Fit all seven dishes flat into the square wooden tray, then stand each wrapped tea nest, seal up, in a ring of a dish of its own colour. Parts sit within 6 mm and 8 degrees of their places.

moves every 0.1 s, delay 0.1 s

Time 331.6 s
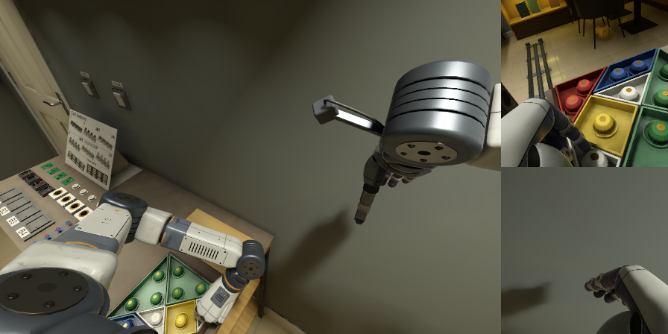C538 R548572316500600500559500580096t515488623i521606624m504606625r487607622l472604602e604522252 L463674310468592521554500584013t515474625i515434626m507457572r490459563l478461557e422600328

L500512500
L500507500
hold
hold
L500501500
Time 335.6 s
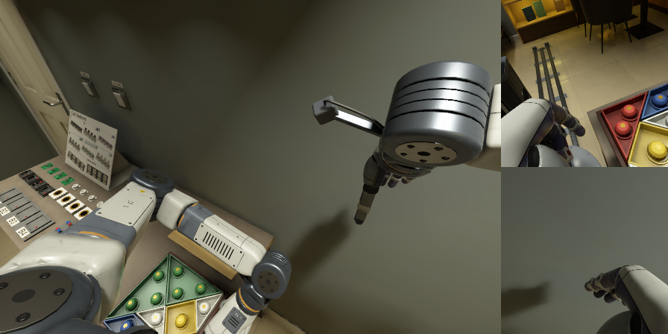C538 R548572316500600500559500580096t515488623i521606624m504606625r487607622l472604602e604522252 L473654291468592521554500584047t515496624i516411626m507457574r490459566l479461560e437592337

done
